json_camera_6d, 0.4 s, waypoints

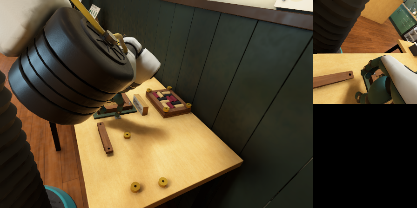R -165 27 599, -15 83 54, -95 -27 15, 38, tips 15 20 125, 23 74 126, 7 74 125, -10 40 66, -22 39 60. Base. Camera 430, 15 -83 -53
{"arm": {"position": [-0.165, 0.027, 0.599], "rotation": [-0.269, 0.491, -0.829, -0.951, -0.272, 0.148], "gripper": 0.038, "thumb": [0.015, 0.020, 0.125], "index": [0.023, 0.074, 0.126], "middle": [0.007, 0.074, 0.125], "ring": [-0.010, 0.040, 0.066], "little": [-0.022, 0.039, 0.060]}, "base": [0.000, 0.000, 0.000]}

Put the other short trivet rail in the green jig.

{"arm": {"position": [-0.167, 0.062, 0.547], "rotation": [0.328, 0.547, -0.770, -0.933, 0.060, -0.355], "gripper": 0.038, "thumb": [0.015, 0.020, 0.125], "index": [0.024, 0.074, 0.126], "middle": [0.007, 0.074, 0.125], "ring": [-0.010, 0.040, 0.066], "little": [-0.022, 0.039, 0.060]}, "base": [0.000, 0.000, 0.000]}
